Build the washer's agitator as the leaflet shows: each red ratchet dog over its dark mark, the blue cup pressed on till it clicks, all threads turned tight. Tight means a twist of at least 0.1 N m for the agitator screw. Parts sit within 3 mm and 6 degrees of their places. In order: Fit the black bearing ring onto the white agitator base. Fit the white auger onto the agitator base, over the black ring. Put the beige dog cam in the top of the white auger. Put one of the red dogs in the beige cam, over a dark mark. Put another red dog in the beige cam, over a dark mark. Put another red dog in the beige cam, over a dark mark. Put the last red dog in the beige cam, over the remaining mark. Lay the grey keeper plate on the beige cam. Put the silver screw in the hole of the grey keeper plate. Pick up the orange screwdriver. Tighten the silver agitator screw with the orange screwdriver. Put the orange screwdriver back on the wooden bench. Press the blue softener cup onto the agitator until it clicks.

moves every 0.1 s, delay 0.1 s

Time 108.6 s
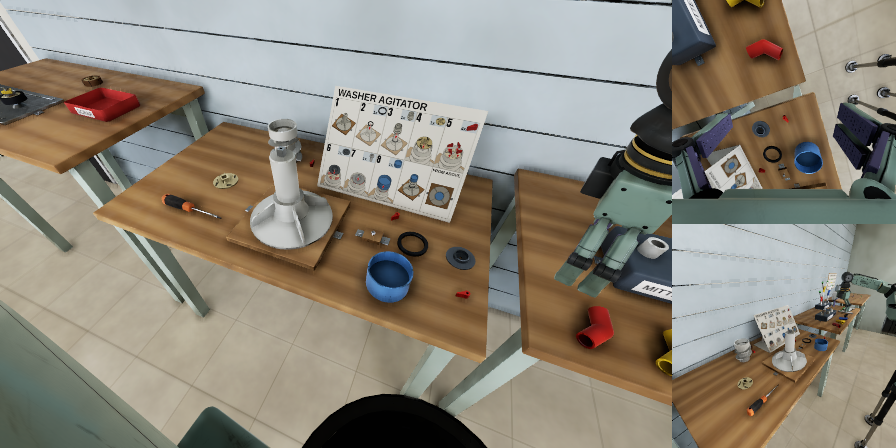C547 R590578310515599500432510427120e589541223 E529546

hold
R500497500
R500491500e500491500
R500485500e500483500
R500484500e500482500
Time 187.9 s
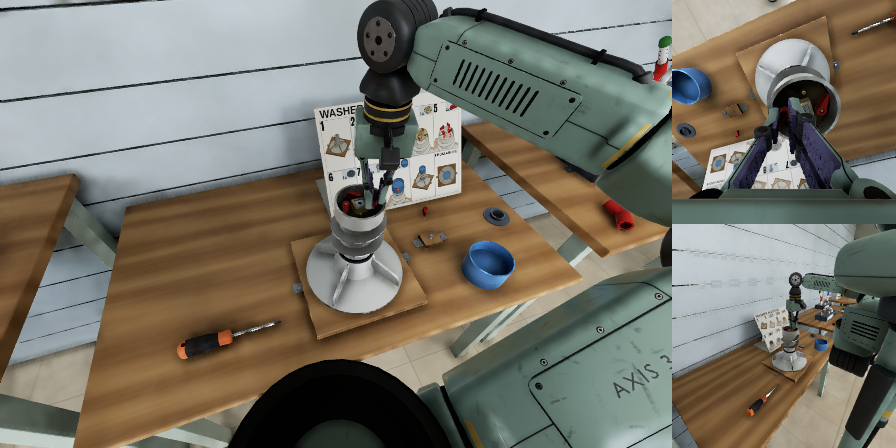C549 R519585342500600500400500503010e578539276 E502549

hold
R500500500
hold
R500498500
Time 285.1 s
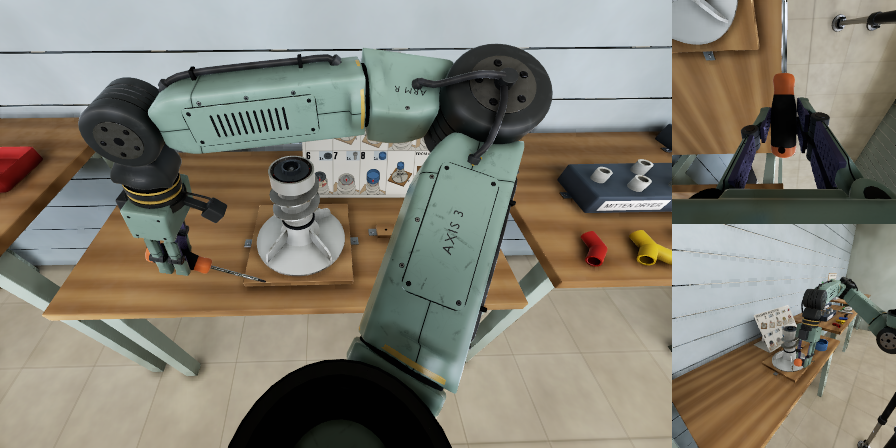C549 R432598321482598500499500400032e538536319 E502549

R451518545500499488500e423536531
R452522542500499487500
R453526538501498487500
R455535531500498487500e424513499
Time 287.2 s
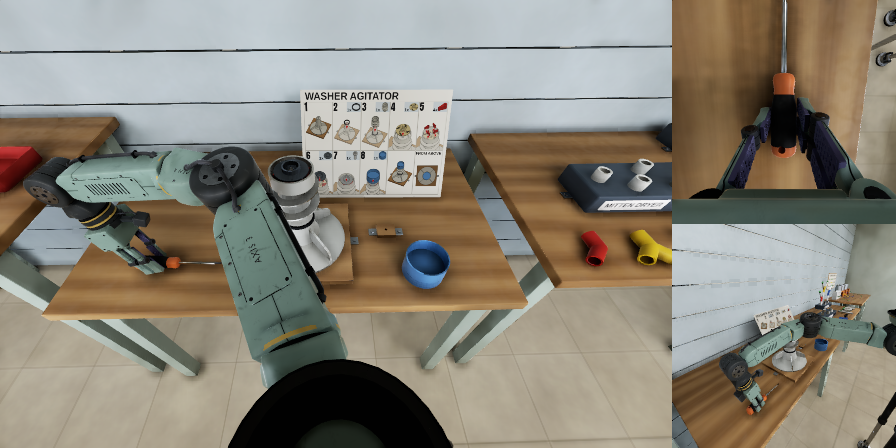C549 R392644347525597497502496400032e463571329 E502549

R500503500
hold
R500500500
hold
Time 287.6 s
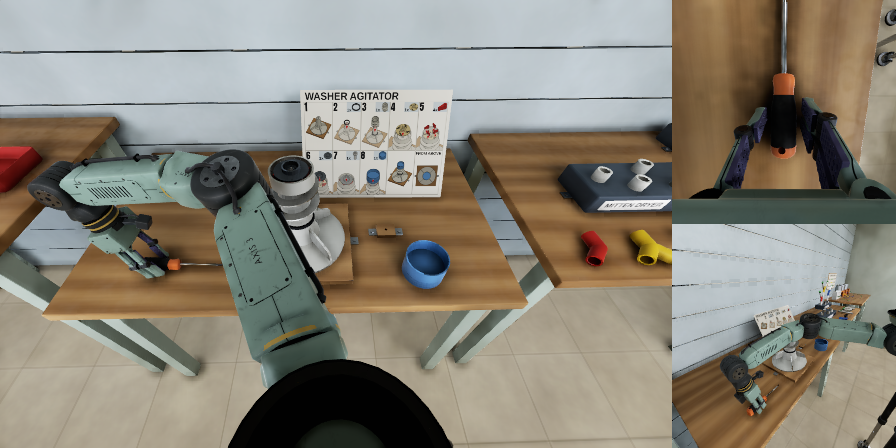C549 R392645347525597497502496400046e463571329 E502549

hold
R499495500
R498490500e498491498
R497480500
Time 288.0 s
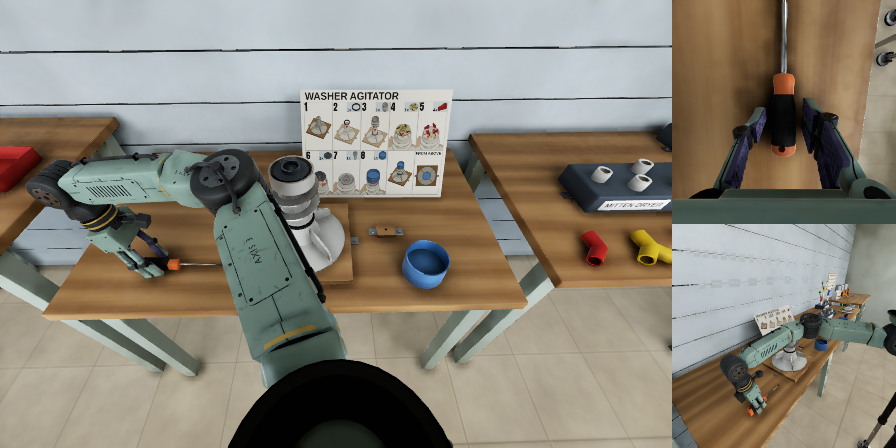C549 R391643347525597497502497400046e463569329 E502549

R497471500
R501462501
R510460501500500499540e508477501
R528464500500500497540e523474506
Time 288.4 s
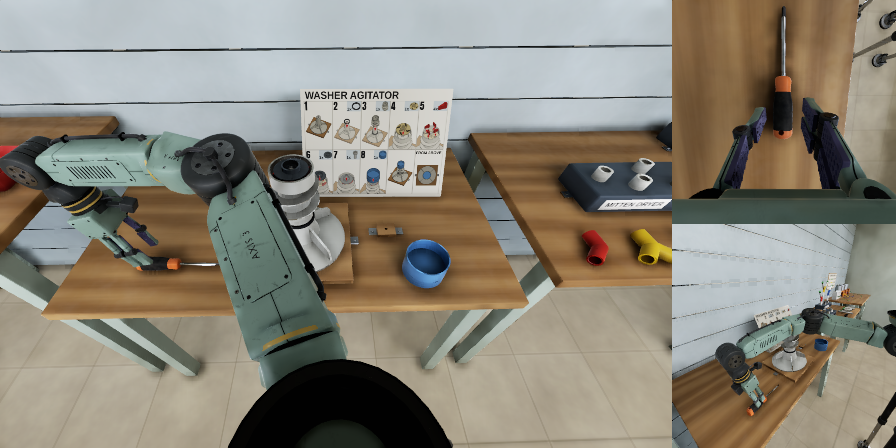C549 R392628347525597497502497400046e465562328 E502549

R545473499500500495540
R556482497500500494540
R561487494500500493540e549482509
R562490489500500493540e550483506
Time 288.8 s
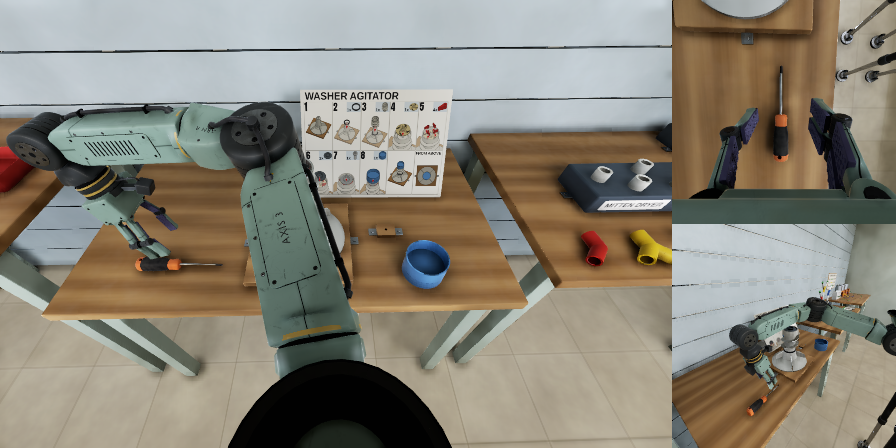C549 R414619346532595498503497400074e483553333 E502549

R563492485500500493540e550482502
R564493481500500493536e550483499
R564494478500500493500e549484496
R562495476499500493500e546485493
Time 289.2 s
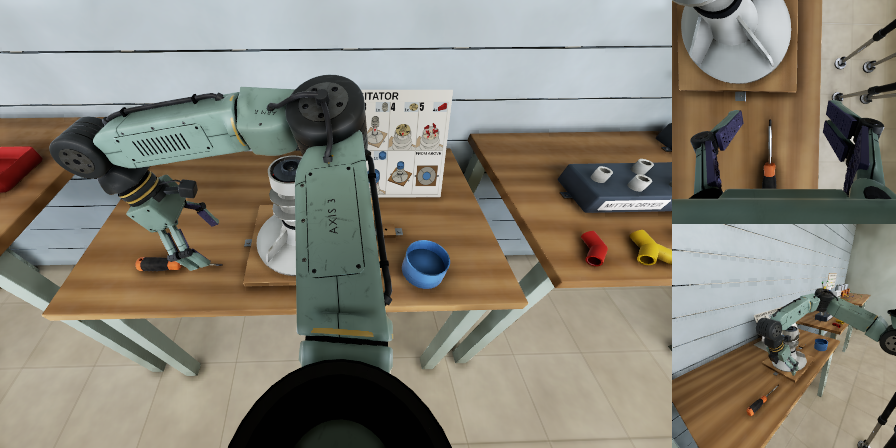C549 R437616339539592500503498400105e499547333 E502549

R561496475499501493500e545486490
R562495474500501493500e546487487
R561496475500500493500e544487484
R563496476499500493500e545487480
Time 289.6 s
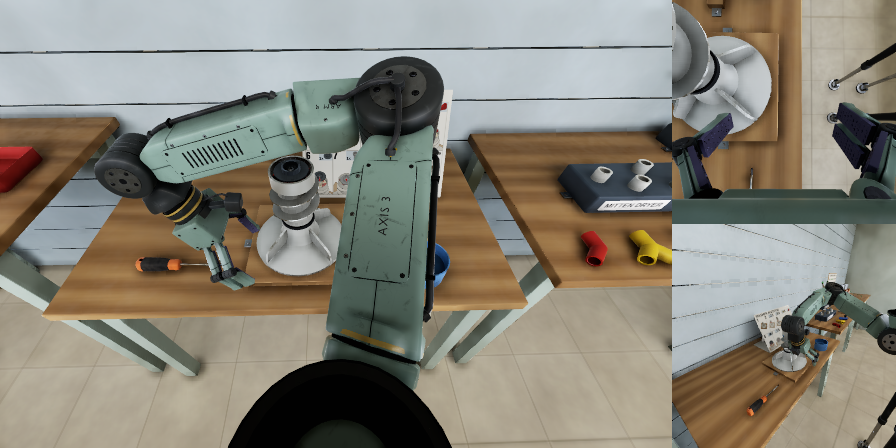C549 R466614327549587500503499400119e524540326 E502549

R564497480499501493500e546488477
R564497486500501492500e545491475
R565498492500500492500e545491471
R564499501500500492500e544494469
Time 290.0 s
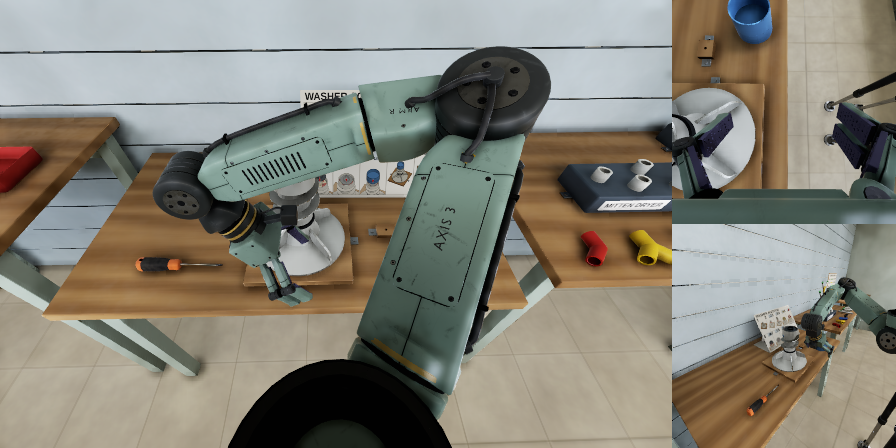C549 R493613321557582501502499400119e544535315 E502549

R560500510500500493500e538496469
R557502521500500493500e531500473
R552503530501500493500e524501479
R546506534501500494500e517504486
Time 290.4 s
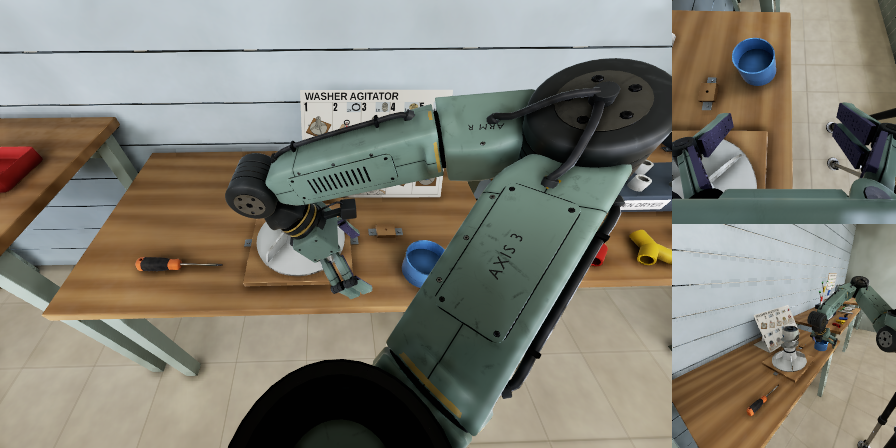C549 R517613329565576501502499400119e558534303 E502549

R542508533501500495500e513504489
R540512530501500495500
R536516525501499496500
R530519518
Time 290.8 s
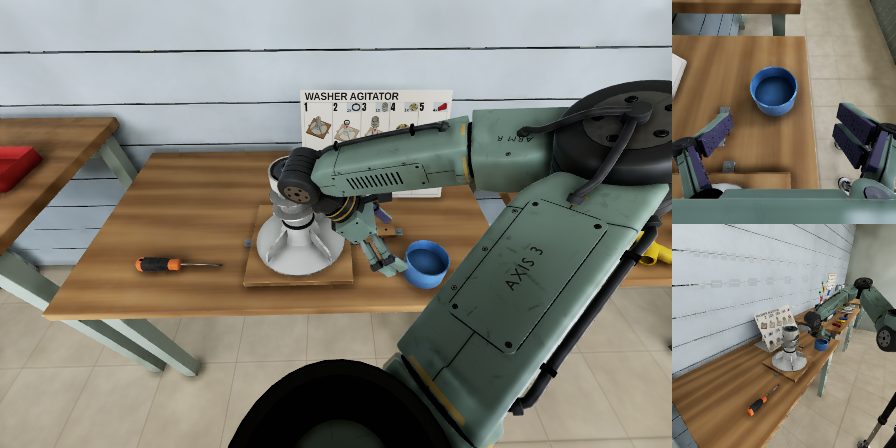C549 R534618341570572501502499400119e563537300 E502549

R525519512501500499500
R517516507501500499500
R510510503
R504505500
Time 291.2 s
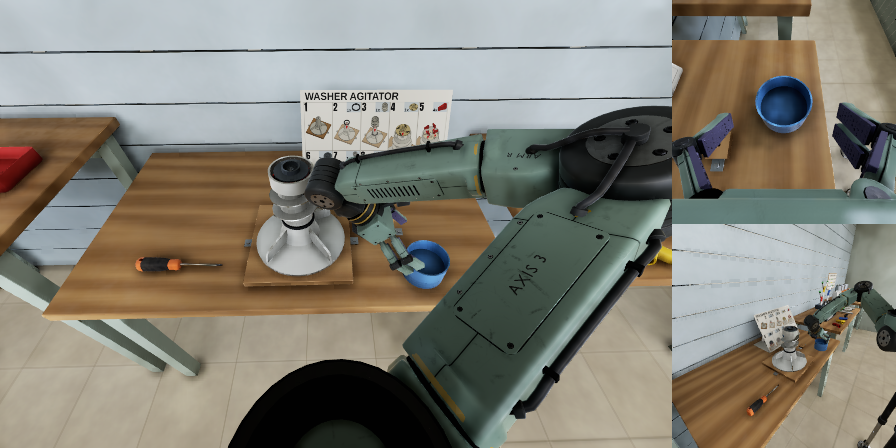C549 R542624344571571501502500400119e567541299 E502549

R501502500
hold
hold
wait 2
R503504500
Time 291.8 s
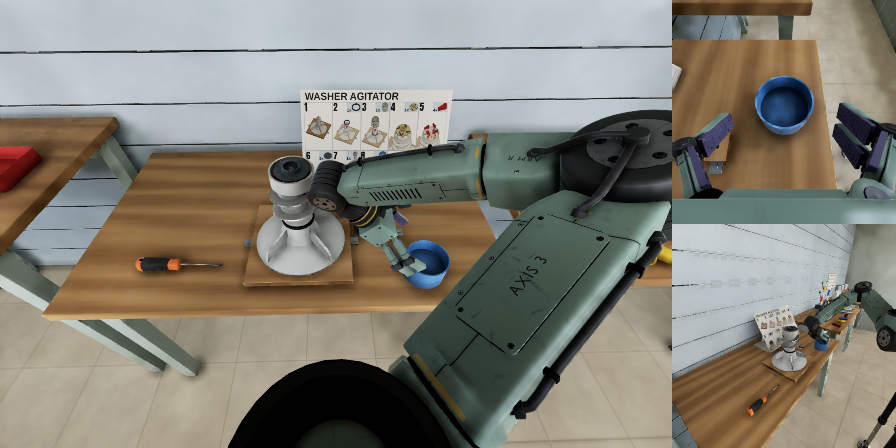C549 R542625344571571501502500400119e567541299 E502549

R508509500
R514517500e505506497
R518523500e506508497
R520525500
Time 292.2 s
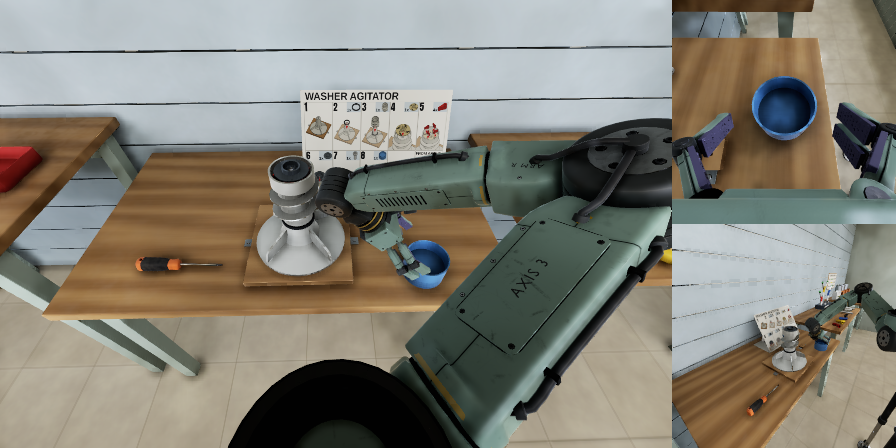C549 R548631344571571501502500400119e569544298 E502549

R519524500
R515520500
R512516500
R508510501
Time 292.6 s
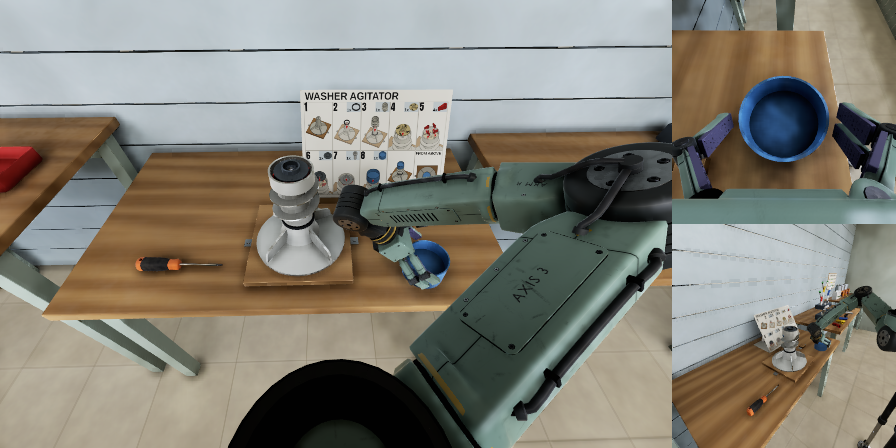C549 R554640344571571501502500400119e572549297 E502549

R504505500
hold
hold
R500500500500500500467
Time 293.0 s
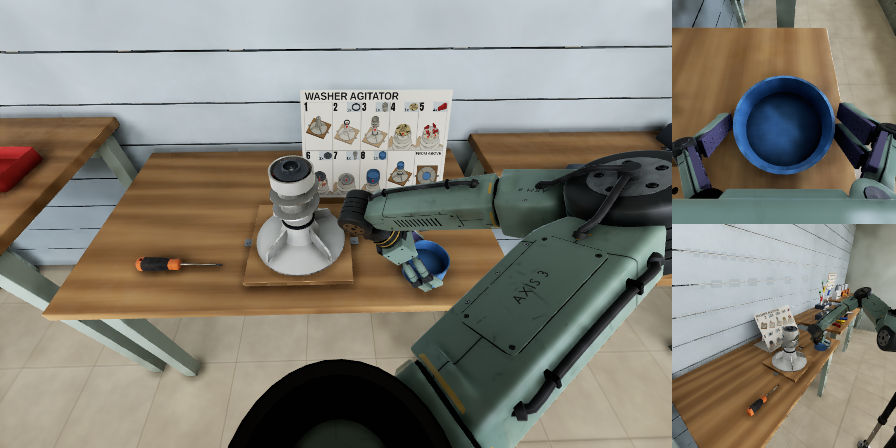C549 R555641344571571501502500400119e572549296 E502549

hold
hold
hold
hold
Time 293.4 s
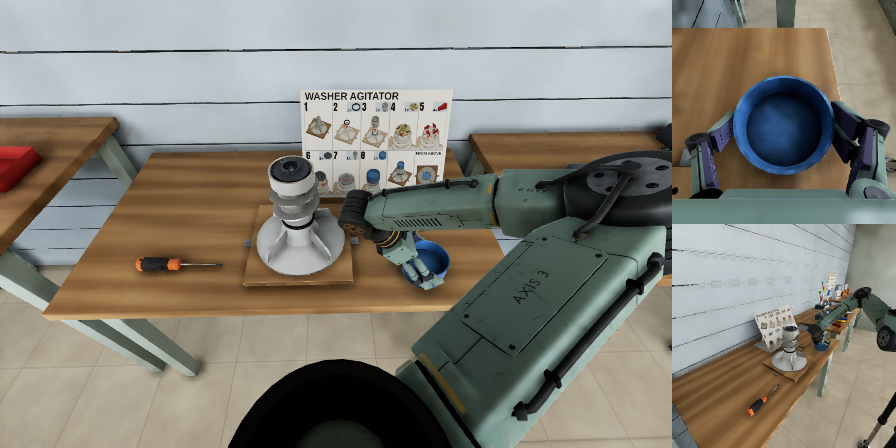C549 R556641344571571501502500400101e572549296 E502549

hold
hold
hold
hold
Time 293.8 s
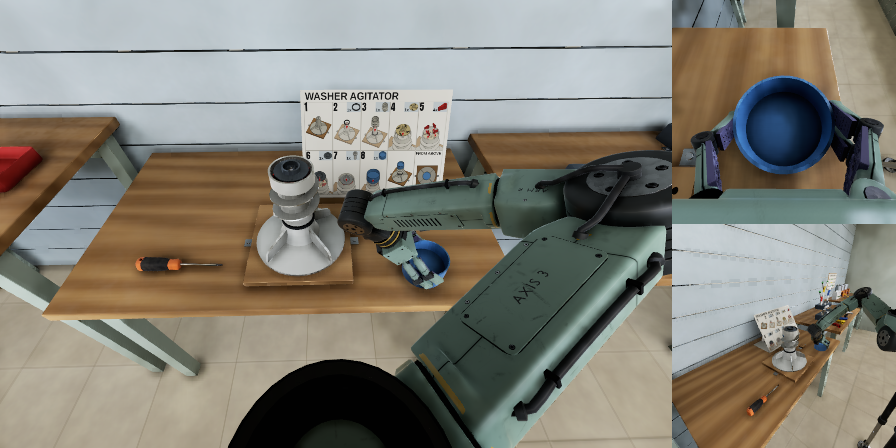C549 R556641344571571501502500400100e572549296 E502549

hold
R500495500
R500489500
R499476501499499501500
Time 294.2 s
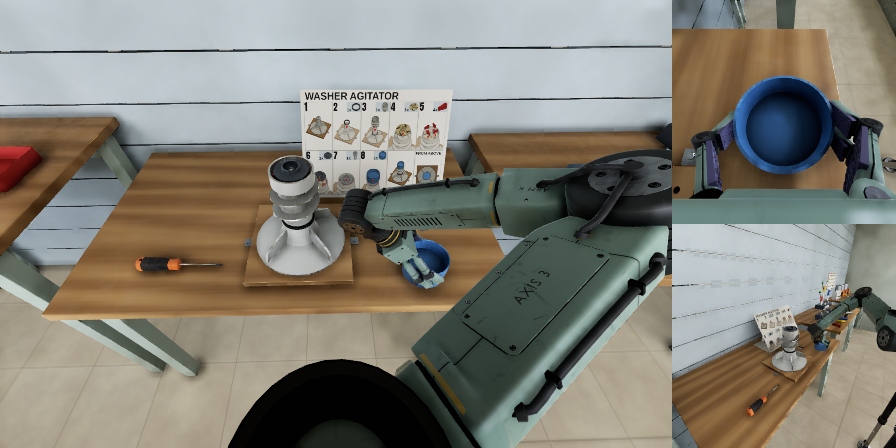C549 R555639344571571501502500400100e572548295 E502549

R497463502499497502500
R490453503498491504500e506481476
R483447505497485506500e512490471
R478443507497480507500e512493471
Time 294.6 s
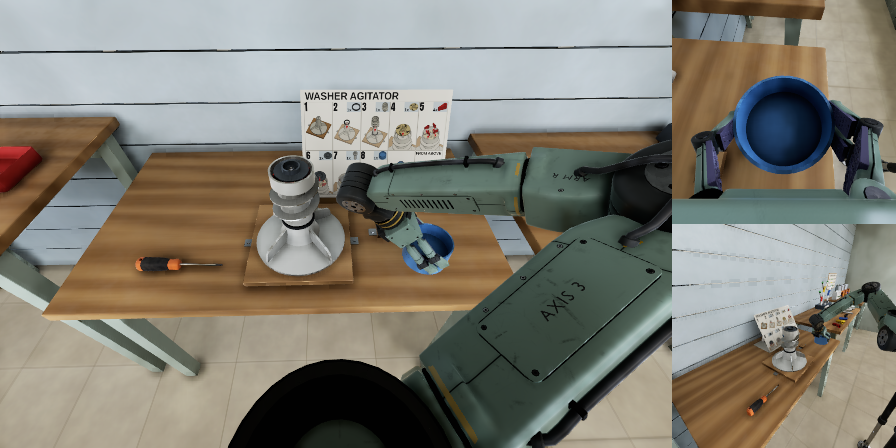C549 R551620345566575508515498401099e575541286 E502549

R474443508497478507500e507489475
R467445510498476506500e506497485
R461446512499475505500e503502495
R456449514500474504500e498498502
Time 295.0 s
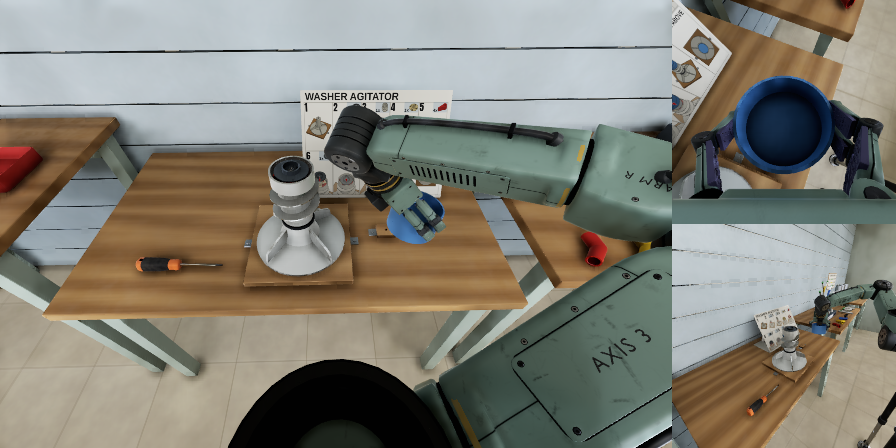C549 R540600349554581524544498410099e577539279 E502549

R454452515501474503500e493492507
R449455516502474502500e489491513
R447460516503474501500e487492517
R444468517504474500500e485494522
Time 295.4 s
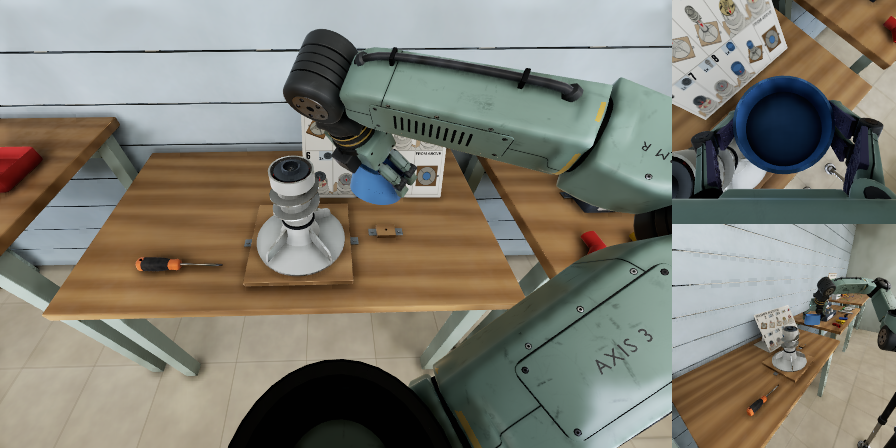C549 R519579355538582543574501433099e574536282 E502549

R442475517506474499500e485509534
R441487517507476498500e483512537
R442498517507478497500
R447505515507480496500
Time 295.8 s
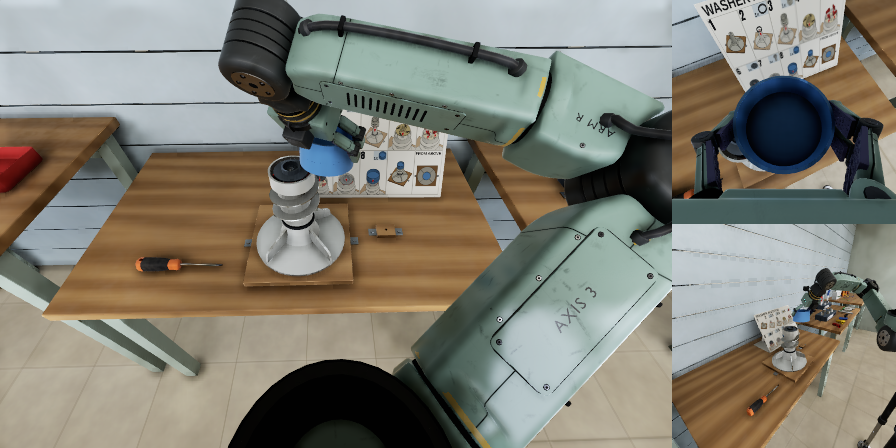C549 R492571363520576562595502467099e565537298 E502549

R456509512507483496500e483517530
R473511508505490498500e490521524
R487511505502495500500
R495505501
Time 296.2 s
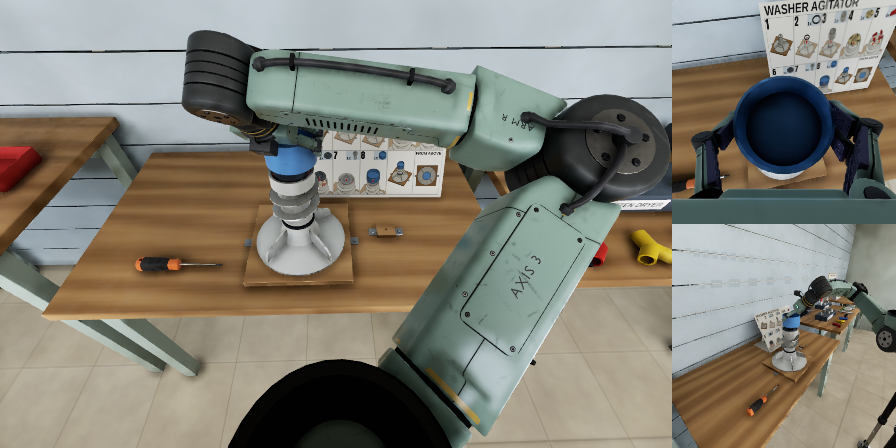C549 R479575367511571570599500484099e560542307 E502549

hold
R500501500
hold
hold
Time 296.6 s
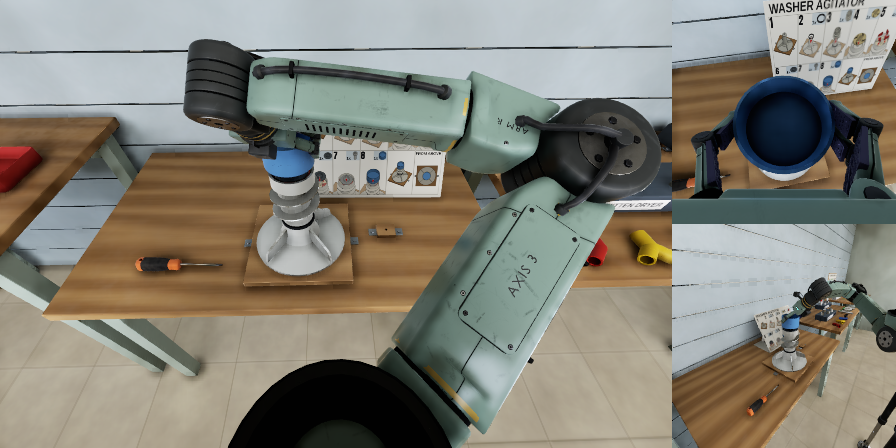C549 R478575367511571570599500485099e560543307 E502549

hold
R501503500
R501506500
R501510499
R500512499
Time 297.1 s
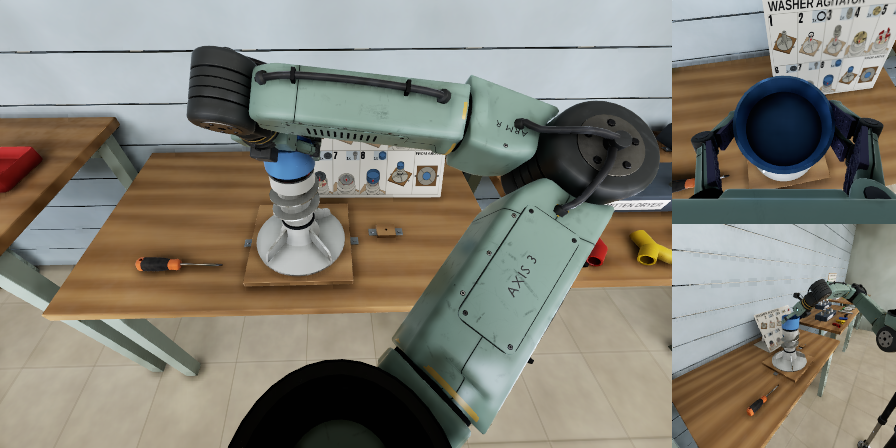C549 R479578367511571570599500484099e560544308 E502549

R500512500
R500511500
R500510500
R500510500
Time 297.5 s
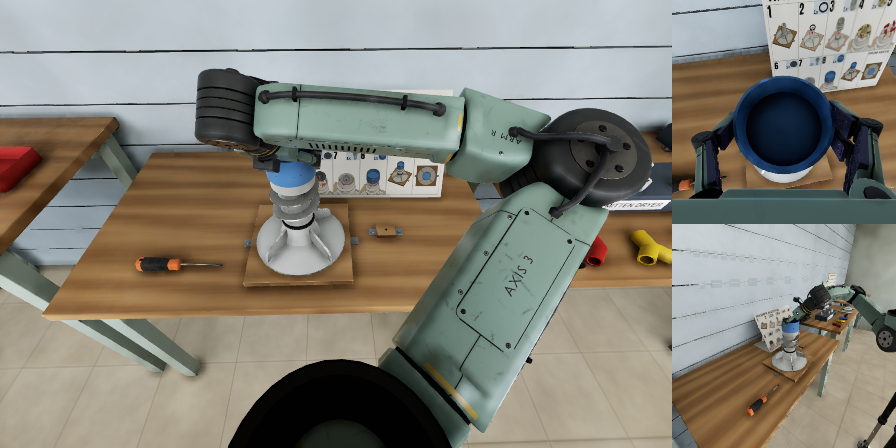C549 R479582367511570570599500484100e561546308 E502549

R500513500
R500516500
R500517500
R500518500
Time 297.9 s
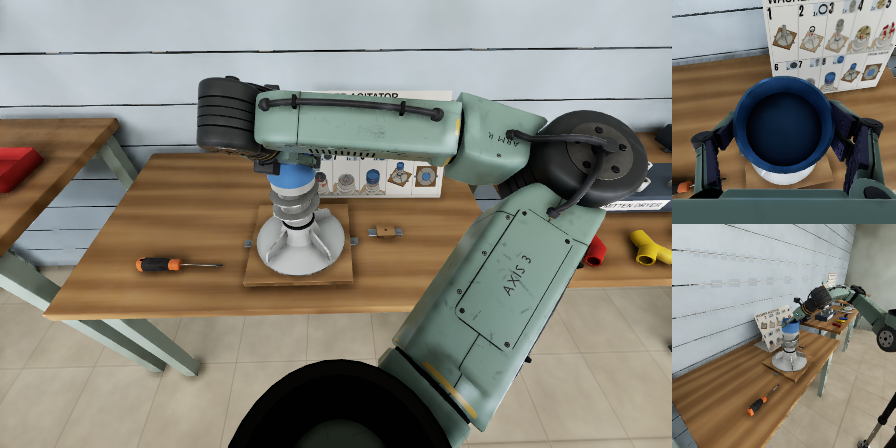C549 R478582367511569571599500484100e560547309 E502549

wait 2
R500517500
R500515500
R500512500
R500508500
